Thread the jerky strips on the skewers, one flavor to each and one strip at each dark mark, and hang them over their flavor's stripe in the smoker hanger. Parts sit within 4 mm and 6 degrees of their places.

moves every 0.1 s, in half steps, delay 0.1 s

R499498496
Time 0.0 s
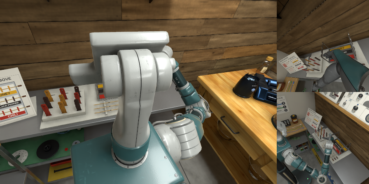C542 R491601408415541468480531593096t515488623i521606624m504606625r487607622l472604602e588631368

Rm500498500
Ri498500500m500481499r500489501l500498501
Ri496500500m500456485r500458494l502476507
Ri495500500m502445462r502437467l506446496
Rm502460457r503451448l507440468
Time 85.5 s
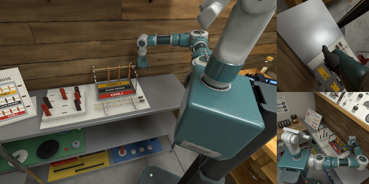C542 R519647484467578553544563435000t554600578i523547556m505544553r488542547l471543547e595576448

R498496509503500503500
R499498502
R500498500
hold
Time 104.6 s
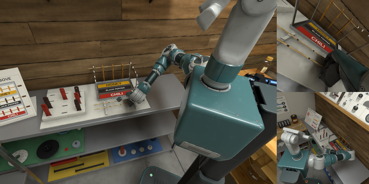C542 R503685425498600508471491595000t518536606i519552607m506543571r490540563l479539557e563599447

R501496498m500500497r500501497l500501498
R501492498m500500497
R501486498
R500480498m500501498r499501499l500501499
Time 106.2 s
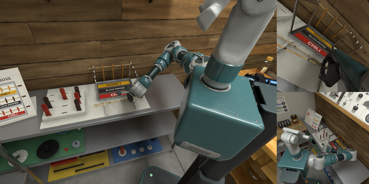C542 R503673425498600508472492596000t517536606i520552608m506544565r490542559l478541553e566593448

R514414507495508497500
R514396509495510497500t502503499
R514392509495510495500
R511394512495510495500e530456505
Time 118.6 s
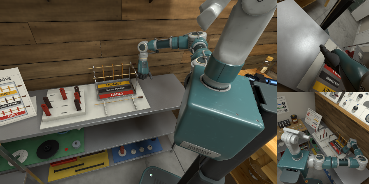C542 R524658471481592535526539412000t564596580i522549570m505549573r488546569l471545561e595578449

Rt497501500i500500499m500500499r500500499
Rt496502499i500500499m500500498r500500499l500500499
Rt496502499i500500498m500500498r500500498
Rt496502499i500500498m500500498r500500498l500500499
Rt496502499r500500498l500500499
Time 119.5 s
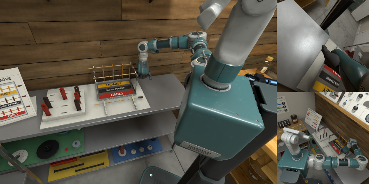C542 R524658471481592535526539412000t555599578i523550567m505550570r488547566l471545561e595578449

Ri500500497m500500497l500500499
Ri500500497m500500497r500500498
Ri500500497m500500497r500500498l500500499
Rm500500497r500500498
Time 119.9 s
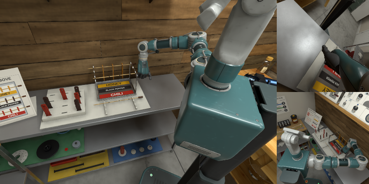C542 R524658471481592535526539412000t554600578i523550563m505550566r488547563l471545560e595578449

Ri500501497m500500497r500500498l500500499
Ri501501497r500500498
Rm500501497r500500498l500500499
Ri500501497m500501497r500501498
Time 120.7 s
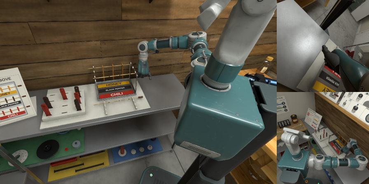C542 R524658471481592535526539412000t554600578i523548559m505549562r488547559l470545558e595578449

Rm500501497r499501498l500500499
R501496498i500501497m500501497r499501498l500500499
R501494498m500501497r500501497l500500499
R501490498m500501497
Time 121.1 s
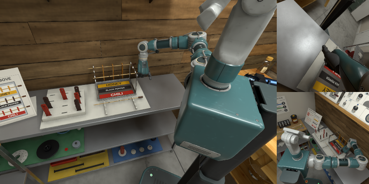C542 R524658471481592535526539412000t554600578i523547557m505548560r487546558l471545557e595578449

R501486496m500501497r500501497l500500499
R501484496m500501497
R501480496m500501497r500501497l500500499
R501474496m500501497
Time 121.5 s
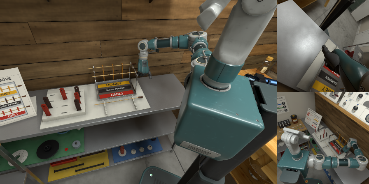C542 R524656471481592535526539412000t554600578i523547556m505547558r488545556l471545555e595578448

R503466495m500501497l500500499
R502460493m500501497r500501497
R502460493m500501497l500500499
R502468493m500501497
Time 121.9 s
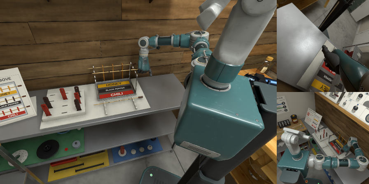C542 R524649470481592535526539412000t554600578i523547556m505546556r488544555l471545554e597577448

R503480495r499501498l500500499
R501490496m500502497r499501498
Rr500501498
Rm500502498r500501498l500500499
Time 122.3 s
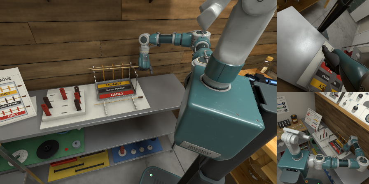C542 R524645470481592535526539412000t554600578i523547556m505545554r487544553l471545553e598576448

R501498498r500501498
R501498496r500501498
R494500483498502500500r500501498l500500499
R485502464496504499500r500501498
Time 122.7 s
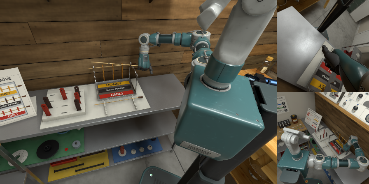C542 R524645470481592535526539412000t554600578i523547556m505545553r488543551l471545553e598576448

R469506431489510497500r500501498
R454508402482514494500r500501498l500500499
R440508381477518491500r500501498
R436506371477522491500r500501498
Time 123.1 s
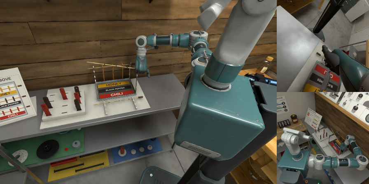C542 R519646457485595529521532408000t554600578i523547556m505545553r488543550l471545552e594577449

R442504364478524493500r500501498l500500499e444512507
R453504357480526495500e456506505
R467504354483530496500r499501498
R478506349485534497500l500500499
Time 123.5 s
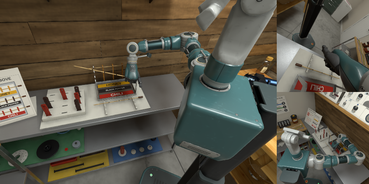C542 R507648430495599516507517402000t554600578i523547556m505545553r488542548l471544551e582580450

R489508342487536499500r500501498
R496508338490540500500
R500510337492542502500l500500499e467510500
R501512341493544504500
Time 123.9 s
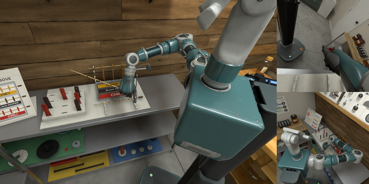C542 R503649398500600509482509402000t554600578i523547556m505545553r488542547l471544550e577583451

R491510346495544503500
R487510351495542503500e413558480
R475510354497544503500l500500499e393580464
R465508354497546503500
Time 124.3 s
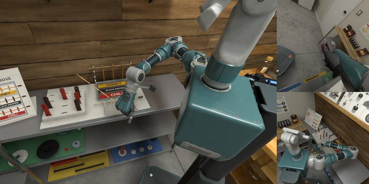C542 R502652367501600505454505412000t554600578i523547556m505545553r488542547l471544550e562589449

R453506357495546505500
R445506365495546505500
R445514390497542505500l499500499
R447524416499532504500
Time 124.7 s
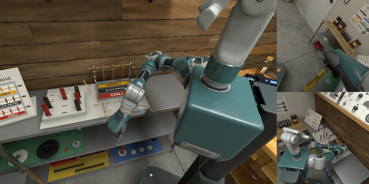C542 R493653339501600502428502430000t554600578i523547556m505545553r488542547l471543549e535608433

R457538449499520502500
R469550475500510502500l500501499
R480546493500504502500
R487532499
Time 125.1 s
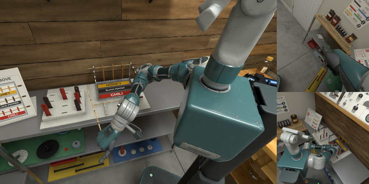C542 R484660327501600501418501443000t554600578i523547556m505545553r488542547l470543548e526618420

R494518499
hold
hold
hold
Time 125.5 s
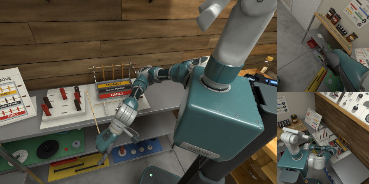C542 R482665327500600500418500443000t554600578i523547556m505545553r488542547l471543548e527620420

R501500496500498500500l500501499
R503502495498496499500e497490505
R504504493495494497500e499490506
R504506493493492496500
R504506493492490494500
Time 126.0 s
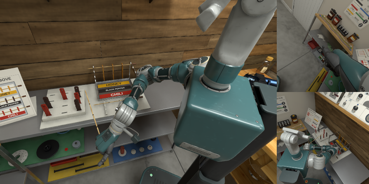C542 R482665326501600499419500441000t554600578i523547556m505545553r488542547l471543548e527619420

R504506493492488492500
R504506493492488492500
R503508495490488494500
R501512498493490496500
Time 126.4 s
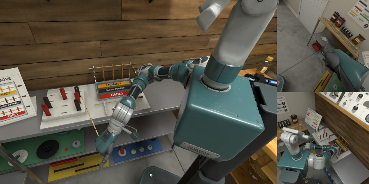C542 R483667325507600493424501435000t554600578i523547556m505545553r488542547l471543547e528618422

R500518500495494495500
R498526499497496497500
R496530501
R493522504
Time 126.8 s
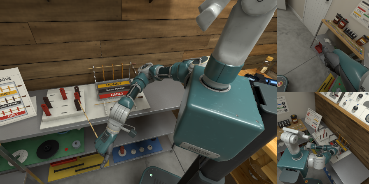C542 R483670325510599490427500431000t554600578i523547556m505545553r488542547l471543547e529618422

R488512509
R488504509
R491502506
hold
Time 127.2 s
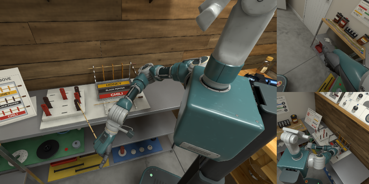C542 R481674326510599489428500431000t554600578i523547556m505545553r488542547l471543547e529618423

hold
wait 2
R500500500
R499500502
R497500505
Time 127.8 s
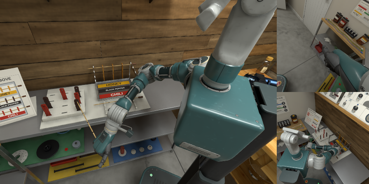C542 R480674327510599489428500431000t554600578i523547556m505545553r488542547l471543547e529618423

R496500507
R494500510
R492500510
R491500513
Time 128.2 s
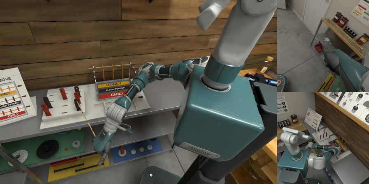C542 R479674329510599490428500431000t554600578i523547556m505545553r488542547l471543547e530617424

R491500513
R489498515500500500500
R485498522
R478500530
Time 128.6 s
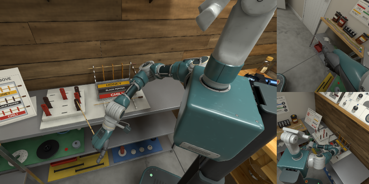C542 R477674332510599489428500431000t554600578i523547556m505545553r488542547l471543547e530615425

R475500535
R474500537
R474500537
R474500537e499478513
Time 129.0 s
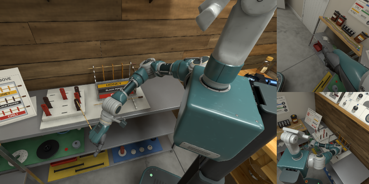C542 R472674339510599489428500431000t554600578i523547556m505545553r488542547l471543547e531612428

R474500537
R474498537
R474500537
R474500535
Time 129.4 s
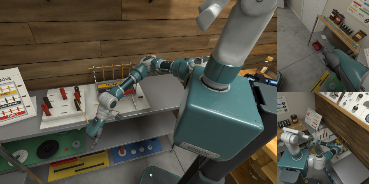C542 R467674347510599489428500431000t554600578i523547556m505545553r488542547l471543547e531608430

R474500535
R474500537
R474500537
R474500537
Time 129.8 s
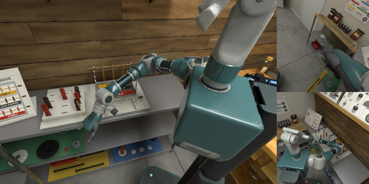C542 R461674355510599489428500431000t554600578i523547556m505545553r488542547l471543547e531607432

R474500537
R474498537
R474498537
R474500537
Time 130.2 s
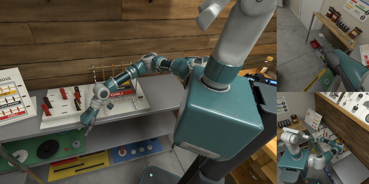C542 R456675364511599489428500431000t554600578i523547556m505545553r488542547l471543547e532606432

R474500537e496496499
R475500535e493496498
R475498535e493498496
R477500532e495502495
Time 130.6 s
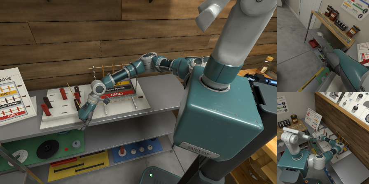C542 R450675372511599489428500431000t554600578i523547556m505545553r488542547l471543547e531605432

R483500525e495502495
R489500515e497502497
R495498505e495500497
hold
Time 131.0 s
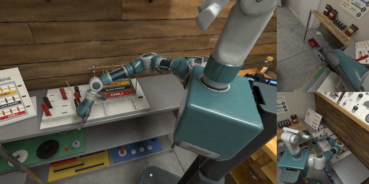C542 R447675377511599489428500431000t554600578i523547556m505545553r488542547l471543547e530605431

hold
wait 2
R501496496
R503494495
R503490495
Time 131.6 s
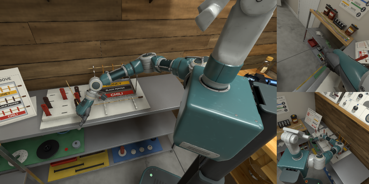C542 R446675378511599490428500431000t554600578i523547556m505545553r488542547l471543547e530605431

R503486497
R501480498500500502500
R501476498502500501500
R501474498503500503500
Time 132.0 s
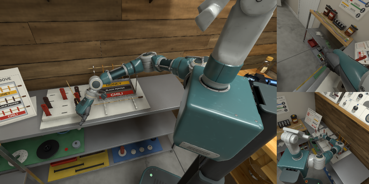C542 R446672377510599490428500431000t554600578i523547556m505545553r488542547l471543547e530604432

R500470500505500503500
R500468500505500503500
R500466500507500504500
R500470500507500504500
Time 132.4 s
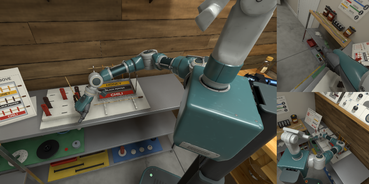C542 R446666378508599492428500431000t554600578i523547556m505545553r488542547l471543547e530601433

R500476500507498504500
R500484500
hold
hold
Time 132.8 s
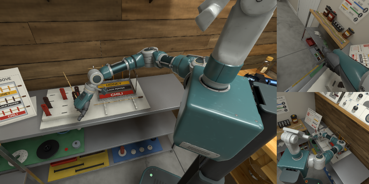C542 R446662378505600496428501430000t554600578i523547556m505545553r488542547l471543547e531598435

hold
R508498490
R516498482499500502500
R532500470495500503500
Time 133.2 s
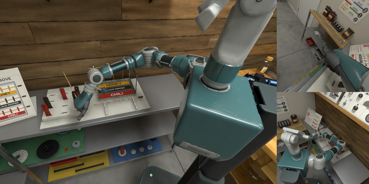C542 R446661378506600496428501430000t554600578i523547556m505545553r488542547l471543547e531598435

R545500458493500504500e526504514
R559500445489500505500e530506515
R566500435487500507500e535508516
R574502431487500507500
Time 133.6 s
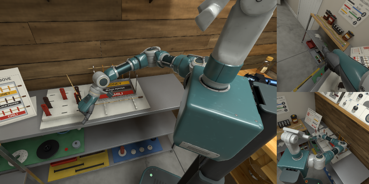C542 R454661370503600491428496430000t554600578i523547556m505545553r488542547l471543547e535599437

R572500431489500507500
R565500439489500505500
R554500450491500504500
R537500464493500504500
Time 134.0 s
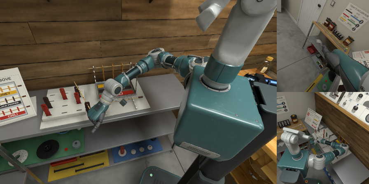C542 R468661357498598483429486431000t554600578i523547556m505545553r488542547l471543547e542602439

R525500475
R511500487498500500500
hold
hold
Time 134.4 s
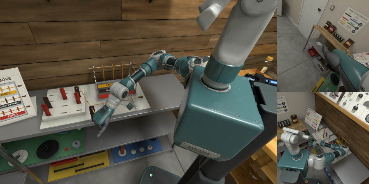C542 R473661351496598479429483432000t554600578i523547556m505545553r488542547l471543547e545605439

hold
R501498498
hold
hold
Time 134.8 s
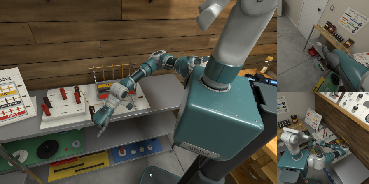C542 R473661351496598479429483432000t554600578i523547556m505545553r488542547l471543547e545605439

R500502498
R500506498
R500514498
R500518498500498502500
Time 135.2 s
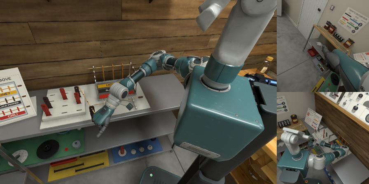C542 R473662352496598479429483432000t554600578i523547556m505545553r488542547l471543547e545605439

R497524497
R497528497
R496532499
R494530501
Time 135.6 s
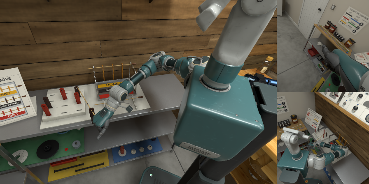C542 R472667352496598479430482431000t554600578i523547556m505545553r488542547l471543547e545607438

R491520506
R490510509
R490502509
R495502503
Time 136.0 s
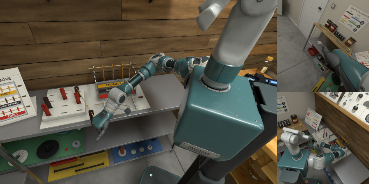C542 R471671353496598479430482431000t554600578i523547556m505545553r488542547l471543547e544608438

R498500500
R500500498
hold
hold
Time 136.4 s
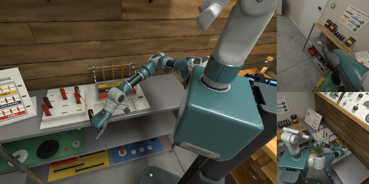C542 R470671354496598479430482431000t554600578i523547556m505545553r488542547l471543547e544608438

hold
R500498500
R499500502
R497500505
R495500505502500501500
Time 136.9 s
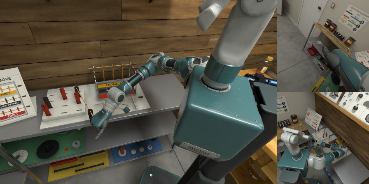C542 R469672355496598479430482431000t554600578i523547556m505545553r488542547l471543547e544608438

R492500508
R491500513e495488503
R491500513
R489500515
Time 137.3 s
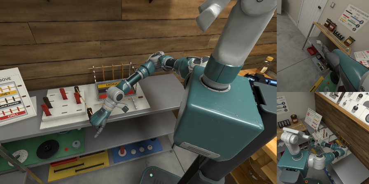C542 R467672357495598480430483431000t554600578i523547556m505545553r488542547l471543547e543607438

R489498515
R485498522
R478500530
R475500535
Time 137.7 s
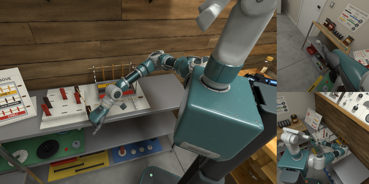C542 R464672362495598480430482431000t554600578i523547556m505545553r488542547l471543547e543605439

R477500532
R483498525
R489500515
hold
